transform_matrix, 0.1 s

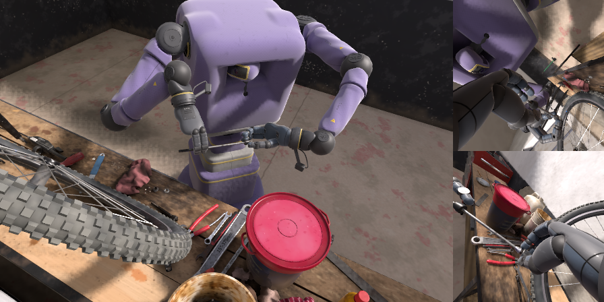R 475 -263 220, 19 4 -98, 98 -1 19, 10, tips 17 27 106, 26 53 106, 7 53 106. L 477 -111 210, 0 -100 0, 98 0 20, 29, tips 16 -18 106, 26 -62 107, 7 -62 107. Camera 1004 -402 757, -65 27 -71, 32 94 7
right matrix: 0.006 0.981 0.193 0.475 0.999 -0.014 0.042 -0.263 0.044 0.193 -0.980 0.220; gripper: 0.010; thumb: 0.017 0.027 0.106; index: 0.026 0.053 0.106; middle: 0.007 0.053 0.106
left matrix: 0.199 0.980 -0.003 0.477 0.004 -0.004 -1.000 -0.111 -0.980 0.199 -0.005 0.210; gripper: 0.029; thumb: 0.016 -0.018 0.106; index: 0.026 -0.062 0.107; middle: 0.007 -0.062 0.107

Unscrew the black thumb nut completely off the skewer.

right matrix: 0.006 0.981 0.193 0.475 0.999 -0.015 0.042 -0.263 0.044 0.193 -0.980 0.221; gripper: 0.000; thumb: 0.022 0.061 0.088; index: 0.026 0.027 0.091; middle: 0.007 0.037 0.099
left matrix: 0.622 0.783 0.000 0.478 0.008 -0.006 -1.000 -0.111 -0.783 0.622 -0.010 0.210; thumb: 0.016 -0.018 0.105; index: 0.026 -0.063 0.106; middle: 0.007 -0.063 0.106
